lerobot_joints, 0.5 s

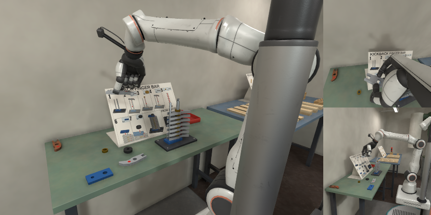R joints -18 -15 98 -38 74 42, 551 132 279, 14 31 -94, 83 -56 -6, 13, tips 24 43 154, 25 90 156, 9 64 89, -15 61 79, -31 60 72. Torso joints 275. Base. Camera -156 380 451, 79 -53 -30, -55 -84 2
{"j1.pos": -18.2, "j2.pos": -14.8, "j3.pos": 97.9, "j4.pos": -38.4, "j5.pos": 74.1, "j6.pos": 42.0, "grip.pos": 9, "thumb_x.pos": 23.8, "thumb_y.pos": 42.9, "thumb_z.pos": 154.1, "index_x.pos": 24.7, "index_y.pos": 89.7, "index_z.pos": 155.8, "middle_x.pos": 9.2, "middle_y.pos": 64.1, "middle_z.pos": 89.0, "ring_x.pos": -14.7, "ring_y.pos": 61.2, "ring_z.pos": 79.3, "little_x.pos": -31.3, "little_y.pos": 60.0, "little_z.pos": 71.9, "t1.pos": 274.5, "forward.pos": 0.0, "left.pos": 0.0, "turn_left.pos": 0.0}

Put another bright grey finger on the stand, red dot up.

{"j1.pos": 10.3, "j2.pos": -19.0, "j3.pos": 101.8, "j4.pos": -7.5, "j5.pos": 70.8, "j6.pos": -6.6, "grip.pos": 0, "thumb_x.pos": 25.2, "thumb_y.pos": 59.7, "thumb_z.pos": 146.8, "index_x.pos": 27.7, "index_y.pos": 72.9, "index_z.pos": 147.4, "middle_x.pos": 9.2, "middle_y.pos": 64.2, "middle_z.pos": 89.0, "ring_x.pos": -15.1, "ring_y.pos": 61.7, "ring_z.pos": 78.9, "little_x.pos": -30.6, "little_y.pos": 59.9, "little_z.pos": 71.9, "t1.pos": 274.6, "forward.pos": -0.2, "left.pos": 0.1, "turn_left.pos": 0.0}
